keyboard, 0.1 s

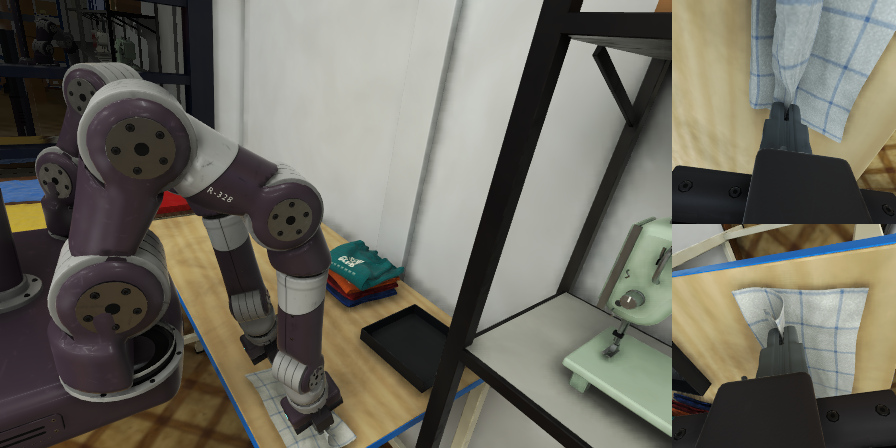R 42 654 522, 23 92 31, -80 36 -48, 2. L -59 653 670, 23 92 31, -79 36 -49, 2. Base. Camera 711, 5 41 91, 99 -11 0

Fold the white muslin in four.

R> d2 r10 w1 k1 j1 x1 L> d1 r9 w1 k1 q1 j1 x2
